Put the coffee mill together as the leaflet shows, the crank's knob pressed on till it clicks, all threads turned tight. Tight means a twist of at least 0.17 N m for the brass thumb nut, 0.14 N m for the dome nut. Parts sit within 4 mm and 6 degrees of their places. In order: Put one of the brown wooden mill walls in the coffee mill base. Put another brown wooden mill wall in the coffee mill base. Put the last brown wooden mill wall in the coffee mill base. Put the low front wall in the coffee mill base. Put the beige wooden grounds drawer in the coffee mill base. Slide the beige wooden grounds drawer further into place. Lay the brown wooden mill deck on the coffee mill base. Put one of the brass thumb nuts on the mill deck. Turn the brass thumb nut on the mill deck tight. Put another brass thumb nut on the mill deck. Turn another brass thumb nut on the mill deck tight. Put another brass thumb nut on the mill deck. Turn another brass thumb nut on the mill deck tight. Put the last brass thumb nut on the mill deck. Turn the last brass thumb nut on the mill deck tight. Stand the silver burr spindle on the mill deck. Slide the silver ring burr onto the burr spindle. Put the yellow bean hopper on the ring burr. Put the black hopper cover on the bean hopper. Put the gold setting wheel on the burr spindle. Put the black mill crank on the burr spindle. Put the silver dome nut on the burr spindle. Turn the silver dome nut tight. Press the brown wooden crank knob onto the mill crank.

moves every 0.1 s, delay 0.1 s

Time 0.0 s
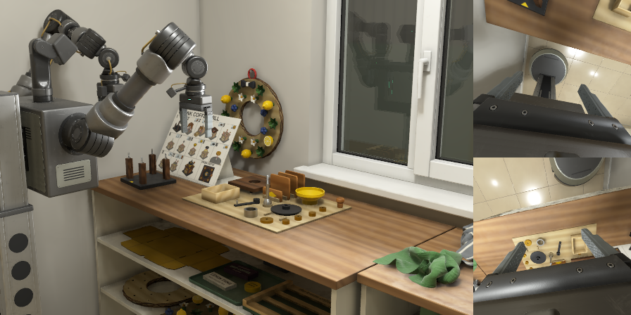C513 R470593730500600500430500571110e460519668 L390589781500600500570500429110e339508820

hold
R500498500 L500499500
R500495500e500495500 L500495500e500495500
R500490500e501490500 L500490500e500490500
R499485500e501485500 L500485500e500485500
R499481500e500481500 L499481500e500481500
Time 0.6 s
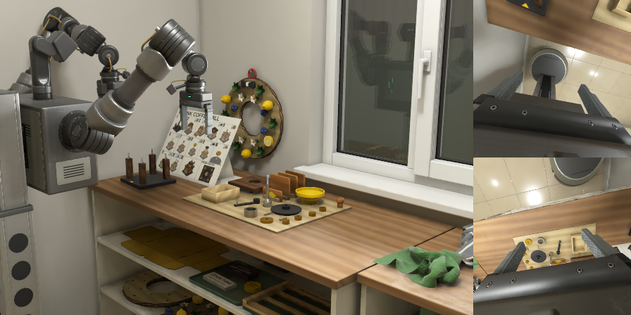C513 R470589730500600500430500571110e460515668 L391585781500600500570500429110e339504820

R500477500e499478500 L499477500e499478500
R500474500e497476500 L500473500e498477498
R500475500e498477500 L500475500e498478499
R499479500e500479500 L500479500e500479500
R500479500e500479500 L500479500e500479500
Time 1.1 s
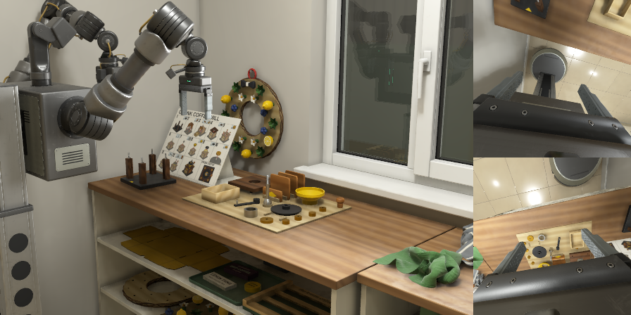C513 R470578730500600500430500571110e459506668 L390573781500600500570500429110e338494820

R500479500e500479500 L500480500e500479500
R500479500e500479500 L499479500e500479500
R500479500e500479500 L499478500e500479500
R500479500e500479500 L500479500e500479500
R499478500e500479500 L500479500e500479500
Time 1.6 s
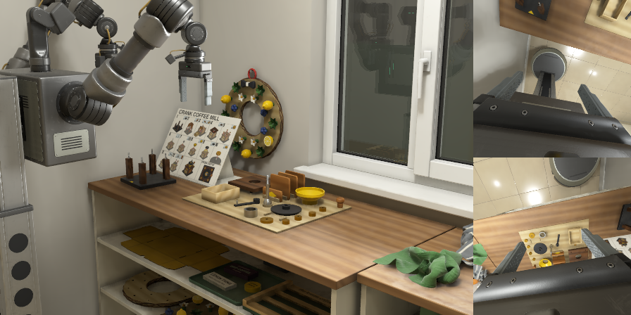C513 R470566730500600500430500571110e459494668 L390562781500600500570500429110e338483820

R500480500e500479500 L500480500e501479500
R500480500e500479500 L500479500e500479500
R500479500e501479500 L500480500e501479500
R500479500e501479500 L500480500e501479501
R500478500e500478500 L499478500e500478500
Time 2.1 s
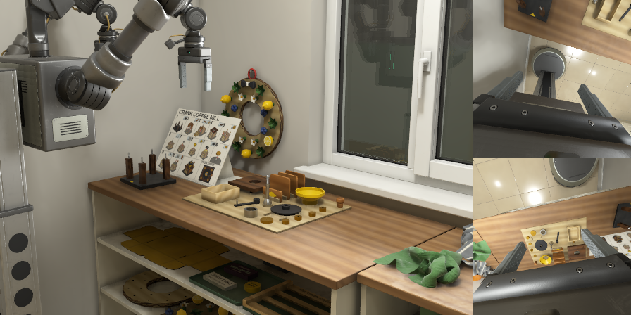C513 R470554730500600500430500571110e459481668 L391550781500600500570500429110e338469820

R499478500e500478500 L500477500e499478500
R499478500e500478500 L500478500e499479500
R500480500e500480500 L499480500e501480500
R500480500e500480500 L499480500e500480500
R500480500e500480500 L500480500e500480500
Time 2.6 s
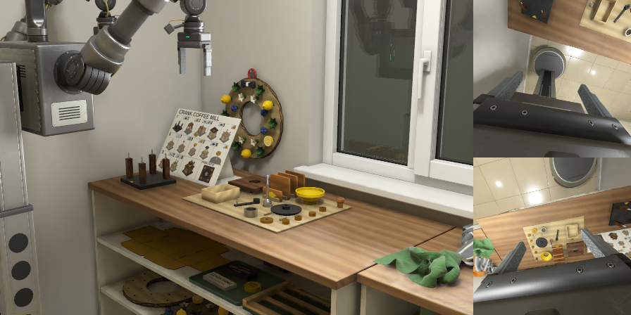C513 R470544730500600500430500571110e459471668 L390539781500600500570500429110e338460820

R500479500e500480500 L500480500e500479500
R500481500e501480500 L500481500e501480501
R500484500e503481500 L500484500e503481502
R500488500e503486500 L500488500e503485502
R500494501e502493500 L500494500e501492501
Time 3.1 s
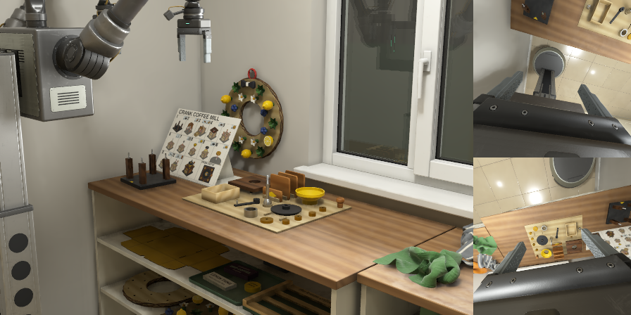C513 R470533730500600500430500571110e460459668 L390529781500600500570500429110e339448821

hold
hold
hold
hold
B500500499
B500500494
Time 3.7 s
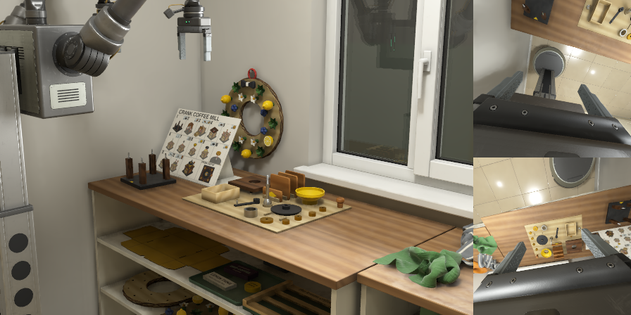C513 R470533731500600500430500571110e460459668 L390529781500600500570500429110e339448821

B500500486
B500500478
R500500498 B500500471
B500500464
R500499498 B500500457
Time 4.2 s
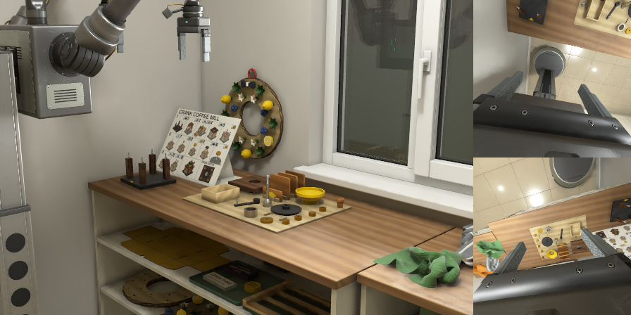C513 R470533719500600500437500577110e455459657 L396529776500600500564500423110e348447820

B500500451
L500500499 B500500445
B500500440
R499500499 B500500435
L500499499 B500500431
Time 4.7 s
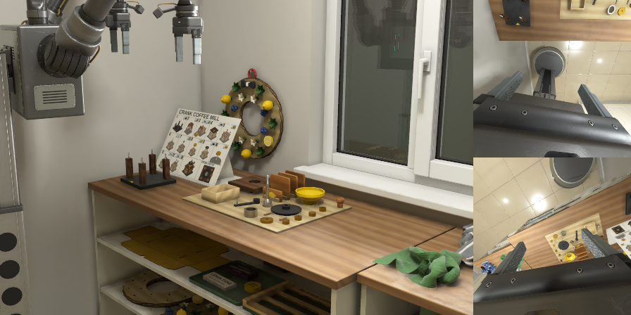C513 R466533690500600500455500589110e438459633 L406529762500600500546500411110e369448816

B500500426
B500500422
B500500420
B500500420
B500500418
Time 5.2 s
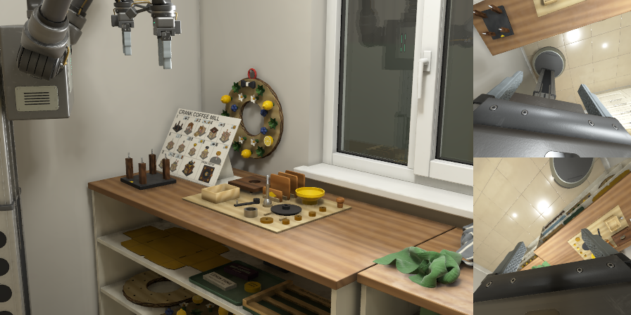C513 R454533657500600500480500598110e415459612 L415529742500600500521500402110e390447806

B500500417
B500500417
B500500417
B500500421
B500500424
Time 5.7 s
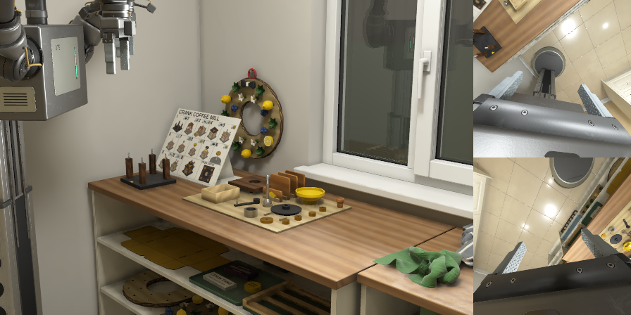C513 R428533625500600500511500599110e377459594 L417529718500600500489500401110e414447785

L500500501 B500500424
B500500429
B500500433
B500500438
B500500444
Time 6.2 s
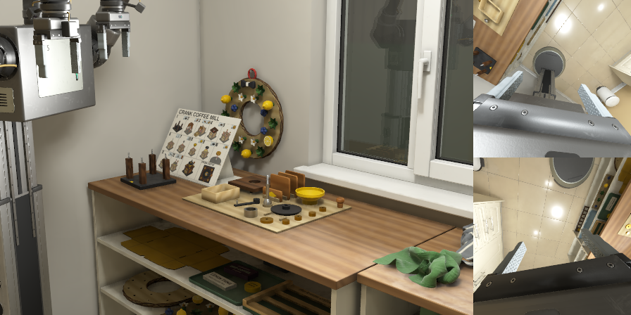C513 R398533604500600500537500593110e341459588 L413529696500600500463500407110e428447762

B500500451
B500500456
B500500463
B500500469
R501500501 L501500501 B500500476
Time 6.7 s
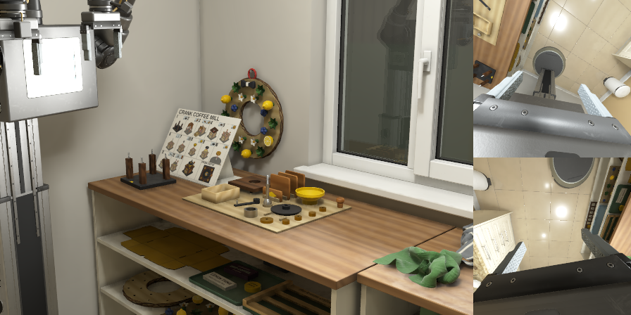C513 R376533595500600500554500584110e313459590 L408529683500600500447500415110e435447743

B500500483
R502500501 B500500492
B503500498
L501500502 B512500500
B525500500
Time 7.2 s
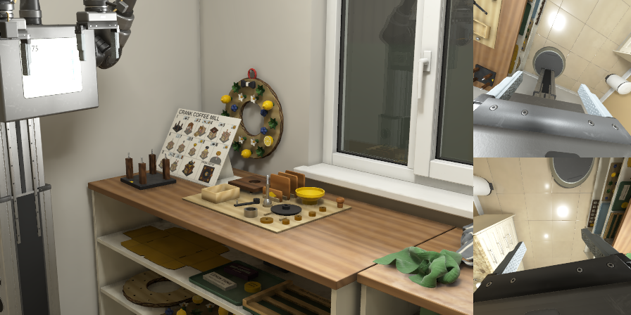C513 R373533594500600500556500583110e311459590 L407529681500600500444500417110e438447739

R504501497 B538500500
B548500500
B556500500
L504501497 B560500500
B562500500
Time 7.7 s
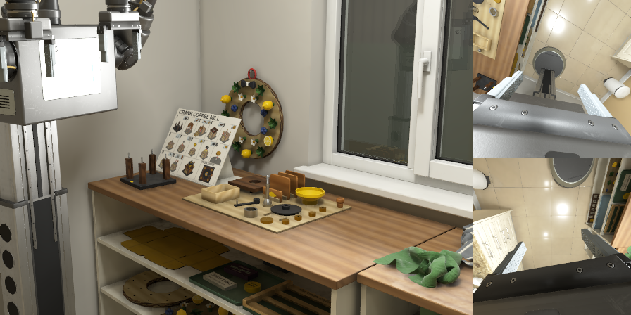C513 R397533577500600500556500583110e333459575 L431529665500600500444500417110e460447724

B560500500
B556500500
B549500500
B539500500
B526500500
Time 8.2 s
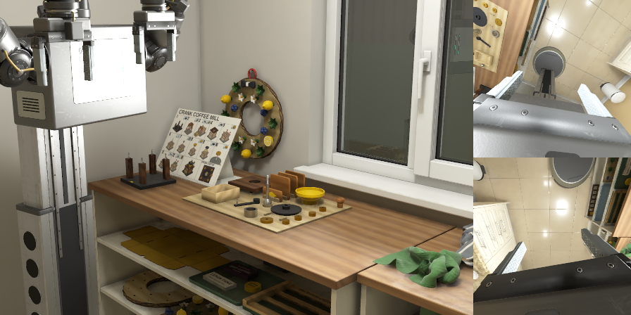C513 R421533561499600500556500583110e357459559 L455529648500600500444500417110e483448708

B513500500
B503500501
B499500504
B500500509
B500500514
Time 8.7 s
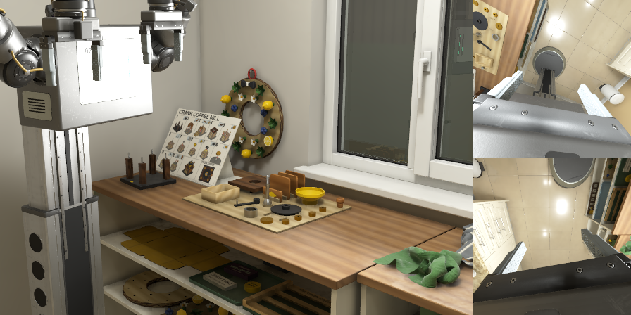C513 R423532561500600500555500583110e361459557 L456529649500600500445500417110e486447707

B500500519
B500500524
B500500528
B500500532
B500500535
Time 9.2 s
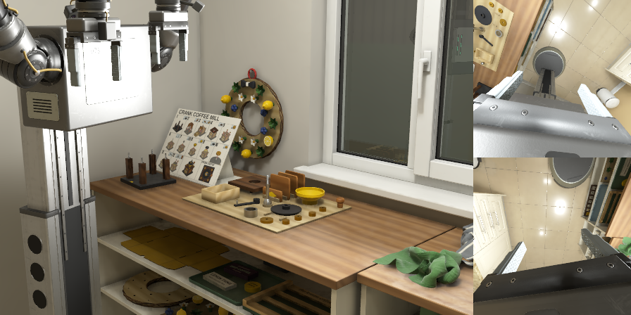C513 R436533564500600500547500588110e374459555 L461529655500600500453500412110e483448716

B500500540
B500500544
R503500500 L502500500 B500500548
R502500501 B500500552
B500500555
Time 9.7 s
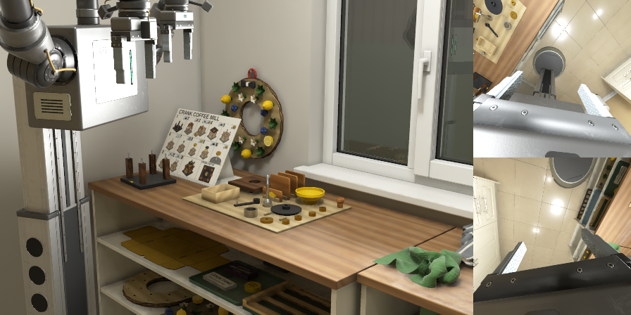C513 R457533574500600500531500595110e397459554 L465529667500600500469500405110e477447732

B500500560
B500500562
B500500566
B500500567
B500500570
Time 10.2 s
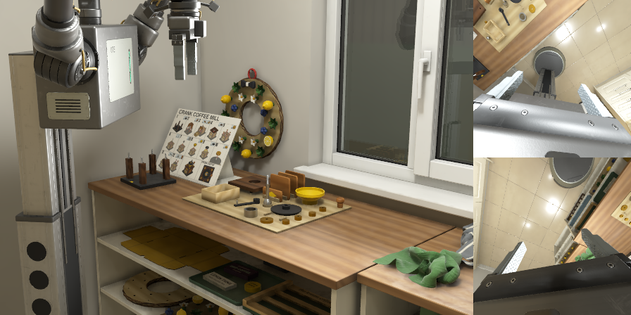C513 R482533594500600500508500600110e428459560 L467529687500600500493500400110e463447752

B500500575
B500500577
L499500502 B500500578
B500500579
B500500581
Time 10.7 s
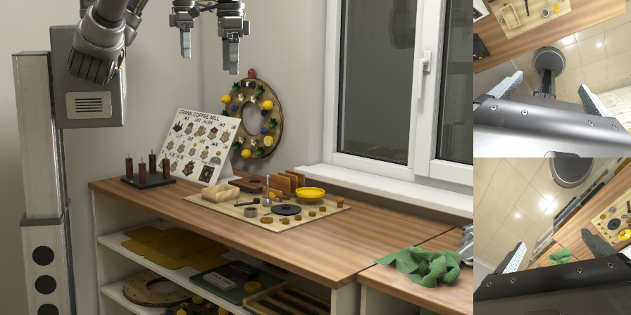C513 R505533626500600500478500598110e464459578 L464529710500600500522500402110e441447771

B500500583
B500500584
B500500585
B500500586
B500500586
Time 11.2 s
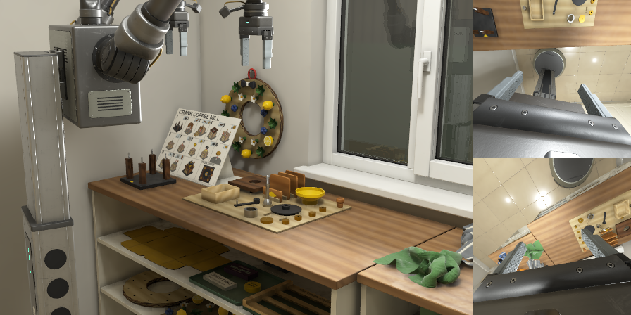C513 R518533666500600500448500586110e495459607 L453529733500600500552500414110e412447784

B500500587
B500500587
B500500585
B500500586
B500500585
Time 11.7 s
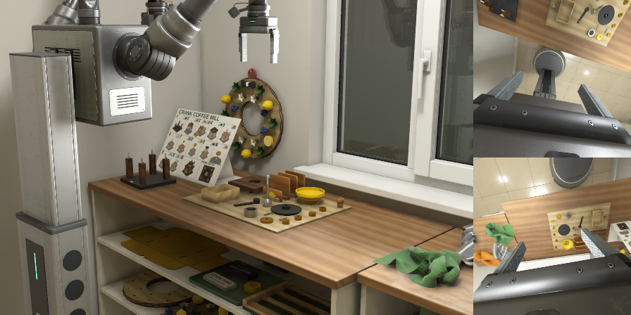C513 R518533709500600500423500564110e515459646 L434529752500600500577500436110e379447786

B500500583
B500500582
B500500580
B500500580
B500500577
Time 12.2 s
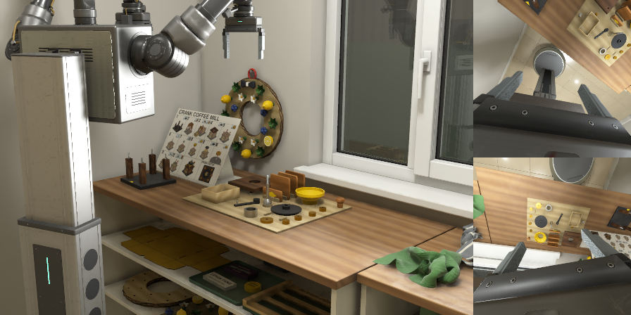C513 R505533748500600500407500537110e521459687 L412529763500600500593500463110e349447779

B500500575
B500500572
B500500569
B500500566
B500500564
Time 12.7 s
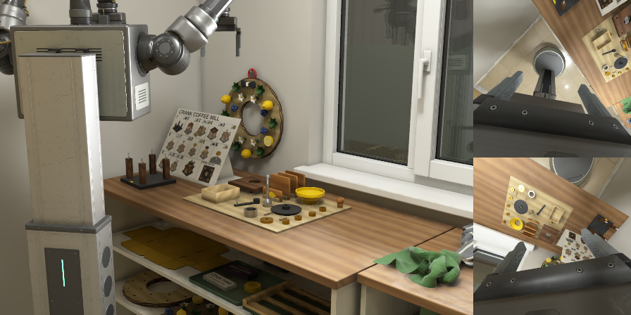C513 R484533778500600500401500511110e516459723 L391529766500600500599500489110e326447765

B500500561
B500500558
L500500500 B500500553
B500500550
B500500546
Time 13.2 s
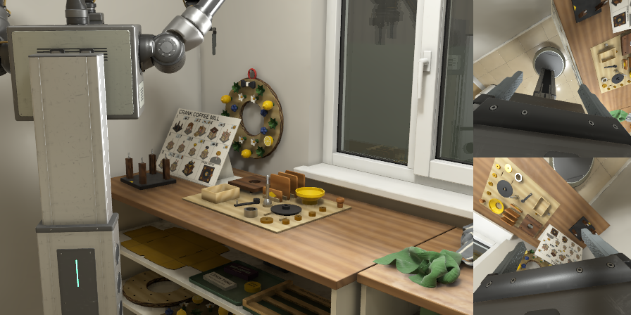C513 R462533796500600500401500489110e506459750 L374529765500600500599500511110e311447749

B500500541
B500500538
B500500534
B500500529
R501500499 L501500500 B500500524
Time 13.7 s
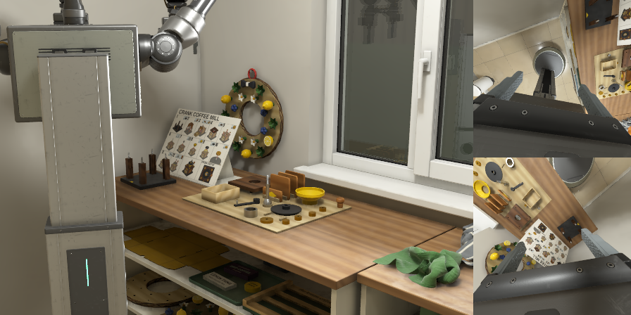C513 R447533805500600500403500476110e496459765 L363529762500600500597500524110e303447738

B500500520
B500500516
B500500511
B500500506
hold
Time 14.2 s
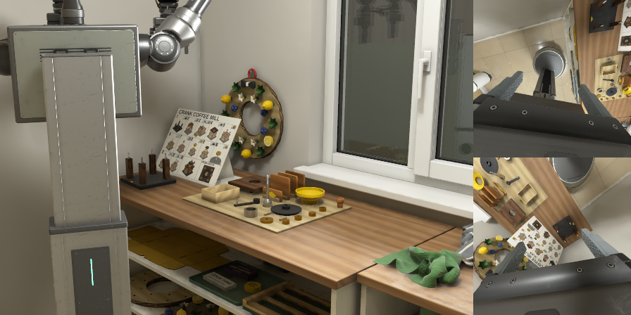C513 R441533808500600500404500471110e492459771 L360529761500600500596500529110e300448734

hold
R501500500
hold
hold
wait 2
R501500500
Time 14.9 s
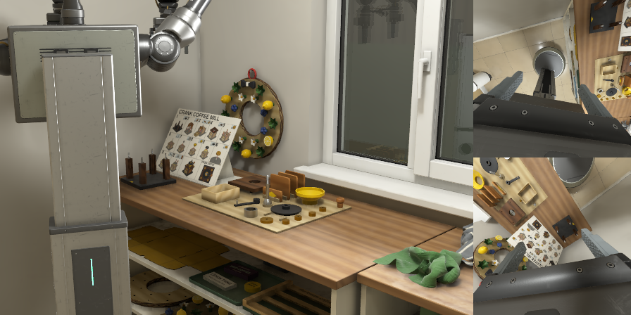C513 R441533808500600500404500471110e492459771 L360529761500600500596500529110e300448734

R505499500
R509499501501500501500
R513499502502500502500e512502490
R518499502502499502500e514502487
R521499502502499502500e517504486
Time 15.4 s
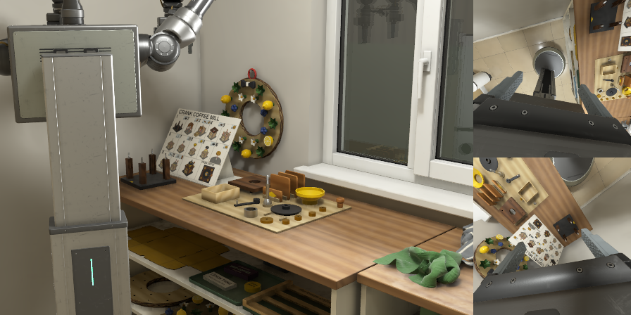C513 R446533809498600502405498470110e497460767 L360529761500600500596500529110e300447734

R524500501503499503500e520507484
R527502501503498504500e523509481
R530504500503498504500e525512480
R532506499503497505500e527516479
R531509498503496506500e528519479
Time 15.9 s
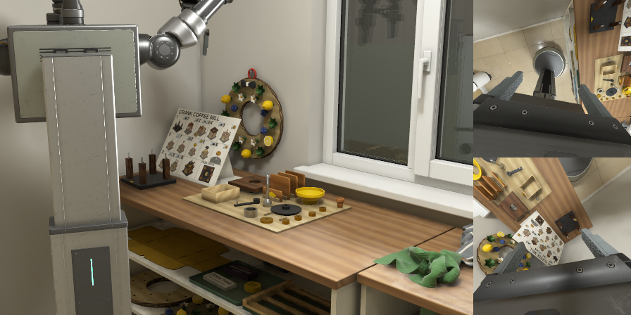C513 R461534810490599507406492466110e510466758 L360529761500600500596500529110e300447734

R531513497503495506500e528523479
R529517496503494506500e528527479
R526521495503492507500e528532481
R521525495504491508500e527536484
R515530496504489509500e526540487
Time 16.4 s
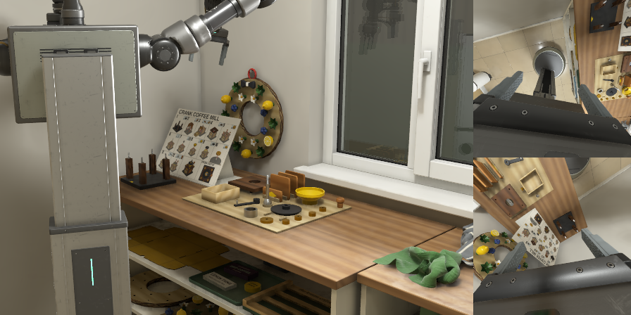C513 R475543808477597510412483456110e522478749 L360529761500600500596500529110e300448733

R508534496504486509500e522542492
R501536497505484509500e518544496
R493538498505482509500e515547502
R485538500506480508500e511548509
R477537501507478508500e506548515
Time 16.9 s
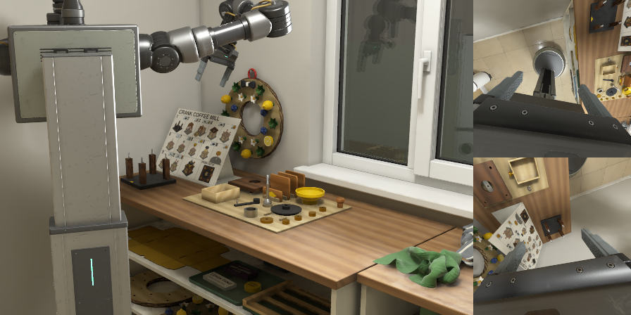C513 R475564807455589507436474428110e535507747 L360529761500600500596500529110e300447734

R469536502507476508500e502545521
R464533503508475507500e496540527
R458530502510472506500e492539531
R454526502511470506500e488534535
R453521502511470505500e483525537
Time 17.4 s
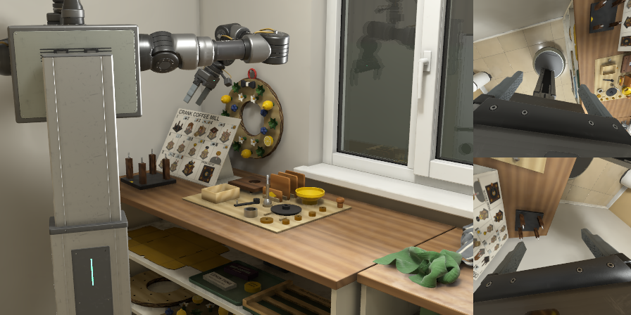C513 R457580807444583497477480405110e533525758 L360529761500600500596500529110e300448734

R453517501513469503500e480515541
R455515499514469501500e477510540
R458512498514468500500e474503540
R462510498514468499500e472496539
R468508499514469498500e471490538
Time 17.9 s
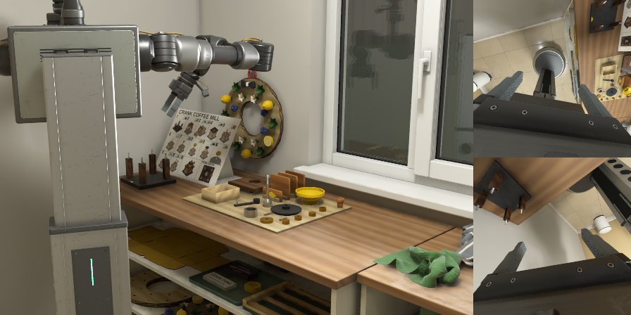C513 R431589807448583482541506409110e518532784 L360529761500600500596500529110e300448733

R473506499514470496500e470484535
R479505500514471495500e471480532
R484503501513472494500e471476528
R489502503513474493500e473472524
R495501505512475493500e473470518
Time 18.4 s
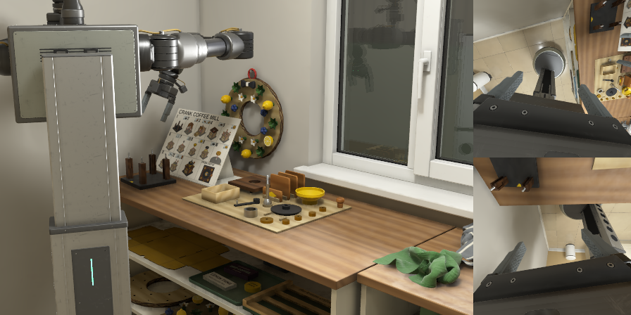C513 R421591807466592481582519446110e502521799 L360529761500600500596500529110e300447734

R499499507512477492500e474471515
R503498508511480491500e478471511
R505497509510481492500e478470508
R507497509508483492500e479474506
R508495509507486492500e481476504
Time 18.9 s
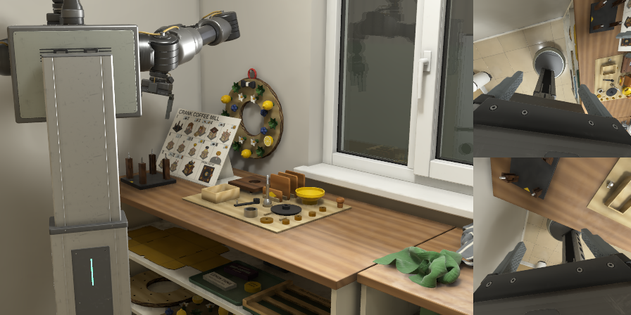C513 R422590812486598490598513484110e489506804 L360529761500600500596500529110e300447734

R509495509507488492500e484477502
R508494508506490493500e487479500
R507495507505491494500e489483500
R506496506504493495500e492487500
R505496504502496497500e495490499
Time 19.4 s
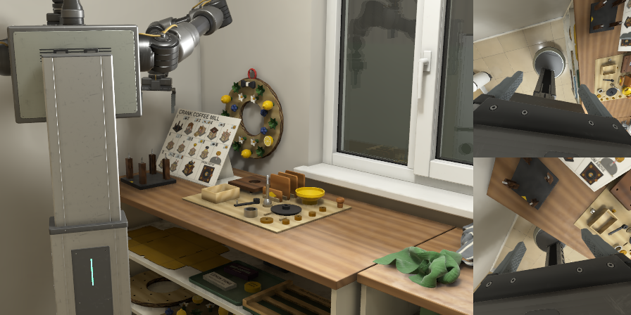C513 R426588816498600499600502504110e483496805 L360529761500600500596500529110e300447734

R503498502501498498500
hold
hold
R507503500500498500500 L493500503500497500500
R517507499500497500495 L484500507500494500500
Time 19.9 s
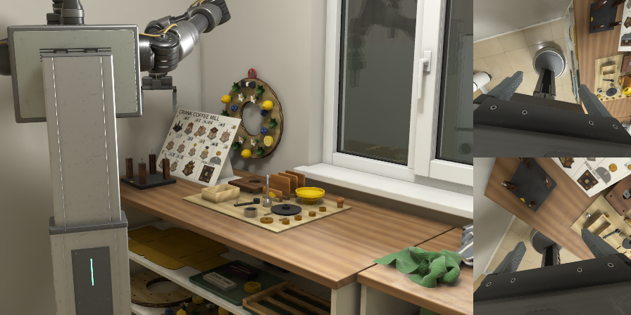C513 R428588817500600500600500507110e483495804 L359529761500600500595500531110e300448734

R532513497500495500500 L470500512500489500500
R545519496500493500460 L460500515500486500500
R550524496500492500463e542520479 L462500512500487500500
R550528495500492500460e540522477 L468500508500489500500
R549531493500492500464e538525476 L463499507500487501500
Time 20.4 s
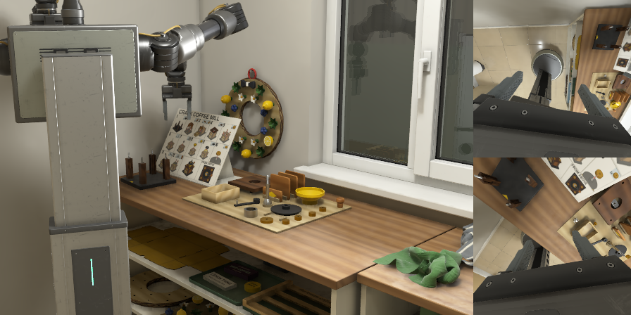C513 R448597816500600500598500518069e498502798 L342529767501600500587500549110e289450731

R547534492500492500466e536529475 L456499509500484501500
R545534492501492500500e533533473 L458500508500485500500
R545533491501492500500e532533469 L464501506500488500500
R547527490500492500500e531529465 L475500503500492501500
R549522489500492500500e528524463 L486499501500495501500
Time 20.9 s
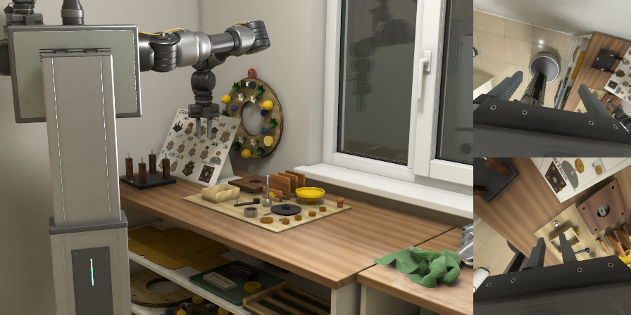C513 R475615812499600500594501534028e521521780 L321529770501600500572500569110e276453725

R556519485500491499500
R559516483501489500500
R562514480501489500500 L500500499
R562514479500489500500
R560516477500489499500
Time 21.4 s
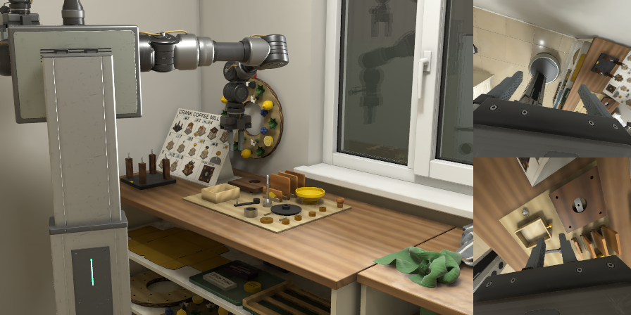C513 R507624803499600500586501550028e534530756 L320529770500600500571500571110e275453724

R559519477500489499500
R555521477500489499500
R549521479501490500500
R540518482501493500500
R531514485500494499500
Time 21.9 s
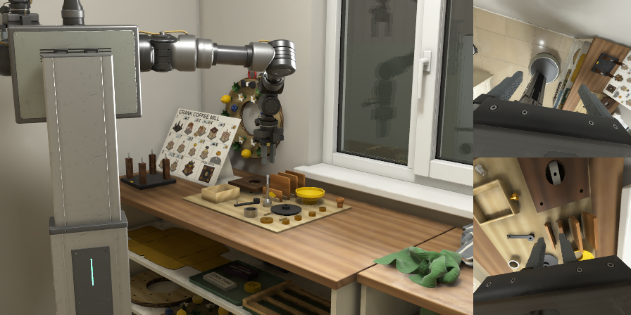C513 R535635792499600500576501565028e538533741 L320529770500600500571500571110e275453724

R520509490500496499500
R511505494500498500500e500496498
R505502497500499500500e500496501
hold
hold
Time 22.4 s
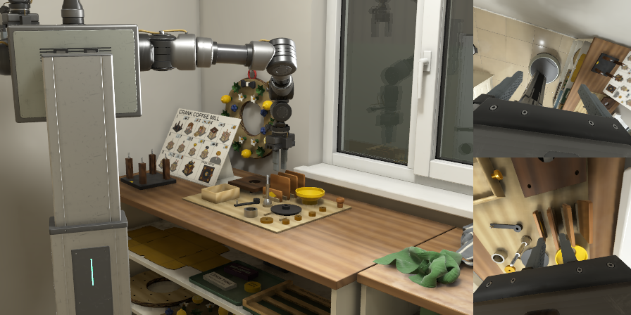C513 R541638789500600500574500568028e538532740 L320529770500600500571500570110e275453724

hold
R500500500
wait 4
R500503500
R500508501
R501514501
R501519502e497496518
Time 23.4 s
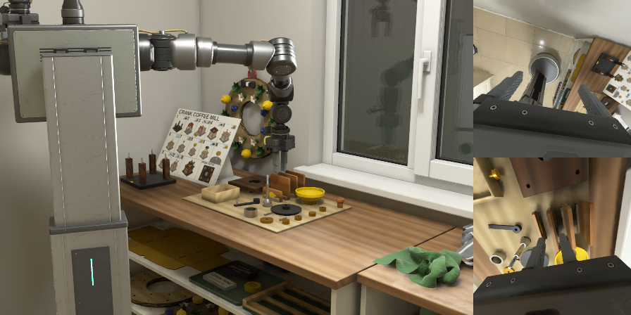C513 R541641789500600500574500568028e538532743 L320529770500600500571500570110e275453724

R500521501e496497521
R500520500e496500519
R500513501e497501512
R500507500e498500507
hold
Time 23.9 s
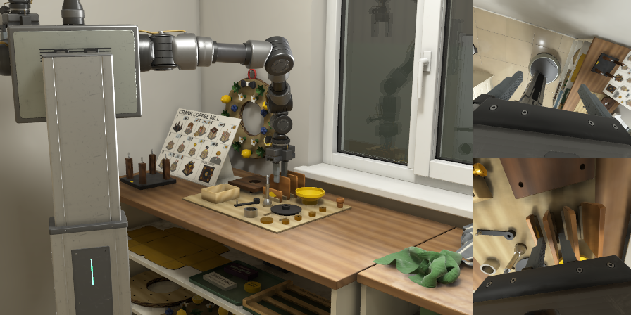C513 R542650790500600500574501568028e536531751 L320529770500600500571500571110e275453724

hold
hold
R500500500500501500472
hold
hold
hold
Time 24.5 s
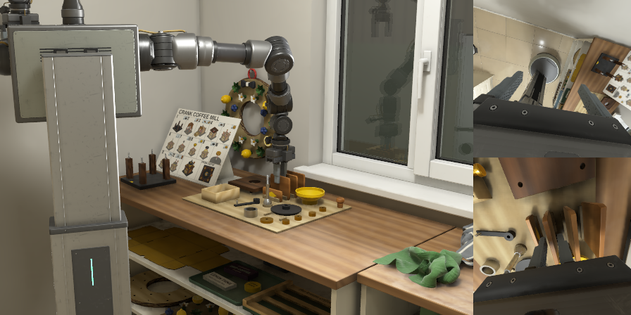C513 R542650790499600500574500567008e536531751 L320529770500600500571500570110e275453724

hold
hold
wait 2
R500496500
R499491500
R498482500
